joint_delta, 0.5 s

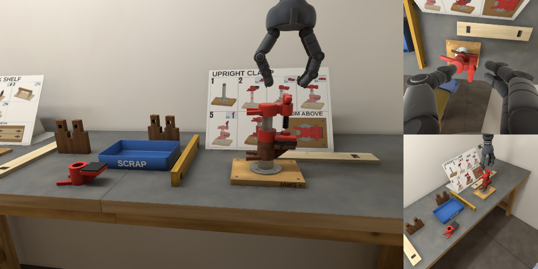R joints 121 20 -135 81 -61 34 -141, 913 -192 255, 0 1 -100, 32 -95 -1, 59, tips 0 -42 177, 15 40 178, -15 40 178. Torso joints 748. Base. Camera 241 -303 311, 85 45 -29, 46 -89 -3

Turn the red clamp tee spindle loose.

R433490544434465469460566t500467500i500533500m500532500 B500500500
